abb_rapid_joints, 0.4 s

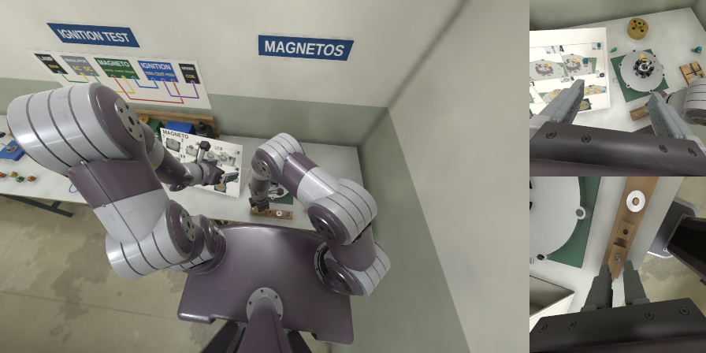R joints -47 39 42 89 1 11 -73, 295 62 883, -1 -1 -100, -87 -49 1, 20. L joints 28 -8 34 141 111 37 17, 348 202 1115, 61 -31 -73, -46 -89 0, 94. Torso joints 828. Base. Camera 7 10 1687, 49 6 -87, 11 -99 0
T_ROB_R: MoveAbsJ [-46.6,38.7,42.1,88.8,0.9,11.0,-73.3], vmax, fine, tool0;
T_ROB_R: g_MoveTo 20.4;
T_ROB_L: MoveAbsJ [28.2,-7.8,34.4,141.0,111.3,37.1,17.1], vmax, fine, tool0;
T_ROB_L: g_MoveTo 94.0;
Set_torso [828.5];
Set_base [0.0,0.0,0.0];

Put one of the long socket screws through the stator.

T_ROB_R: MoveAbsJ [-46.8,38.7,42.2,89.0,0.3,10.6,-73.6], vmax, fine, tool0;
Set_base [-0.1,0.0,0.0];
